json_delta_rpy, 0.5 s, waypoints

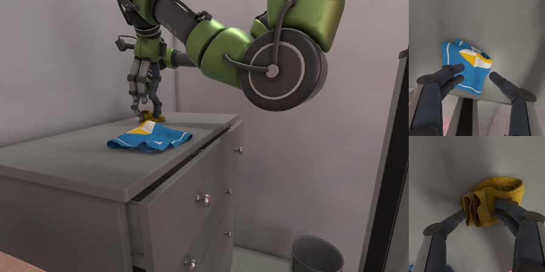R 683 -68 207, 0 -1 -100, -21 -98 1, 43, tips 0 -21 145, 12 39 146, -12 38 147. L 490 125 301, 17 2 -98, 28 -96 3, 45, tips 0 31 146, 12 -30 147, -12 -31 147. Base. Camera 90 542 328, 47 -85 -24, -88 -48 -2

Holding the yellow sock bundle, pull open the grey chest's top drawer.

{"right": {"position": {"x": -1.5, "y": 0.2, "z": -8.0}, "rotation": {"roll": 1.1, "pitch": 0.3, "yaw": 0.2}, "grip": 0.27, "thumb": {"thumb_x": 0.0, "thumb_y": 9.2, "thumb_z": 0.0}, "index": {"index_x": 0.0, "index_y": -1.1, "index_z": 1.1}, "middle": {"middle_x": 0.0, "middle_y": -1.0, "middle_z": 0.5}}, "left": {"position": {"x": 0.9, "y": 0.0, "z": -0.4}, "grip": 0.36, "thumb": {"thumb_x": 0.0, "thumb_y": 0.2, "thumb_z": 0.0}, "index": {"index_x": 0.0, "index_y": -0.2, "index_z": 0.0}, "middle": {"middle_x": 0.0, "middle_y": -0.2, "middle_z": 0.0}}, "base": {"forward": 0.0, "left": -0.1, "turn_left": 0.0}}
